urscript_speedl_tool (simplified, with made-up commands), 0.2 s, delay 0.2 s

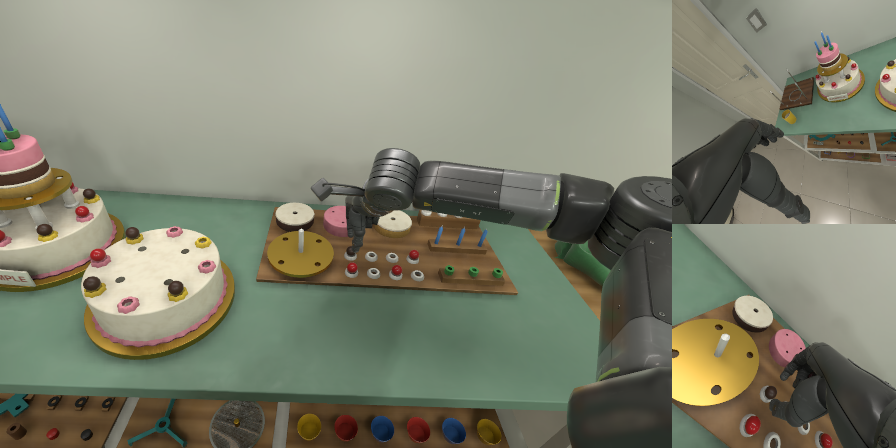R 70 419 521, 0 100 0, -15 0 99, 17, tips 15 24 125, 15 70 126, 6 44 74, -10 40 66, -21 40 59. L -532 120 25, 0 100 0, 57 0 -82, 96, tips 15 12 123, 21 -106 124, 4 -106 125, -13 -107 122, -28 -104 102. Base. Head -35 30. Camera 476, 5 59 80, 100 -8 0

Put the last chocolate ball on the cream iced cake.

right: speedl(in_tool([0.000, 0.000, 0.000, 0.00, 0.00, 0.00]), a=5)
right: rq_move(209)
right: set_thumb([0.000, 0.000, 0.000])
right: set_index([0.000, 0.000, 0.000])
right: set_middle([0.000, 0.000, 0.000])
right: set_ring([0.000, 0.000, 0.000])
right: set_little([0.000, 0.000, 0.000])
left: speedl(in_tool([0.000, 0.000, 0.000, 0.00, 0.00, 0.00]), a=5)
left: rq_move(0)
left: set_thumb([0.000, 0.000, 0.000])
left: set_index([0.000, 0.000, 0.000])
left: set_middle([0.000, 0.000, 0.000])
left: set_ring([0.000, 0.000, 0.000])
left: set_little([0.000, 0.000, 0.000])
set_base([0.000, 0.000, 0.00])
set_head([0.00, 0.00])
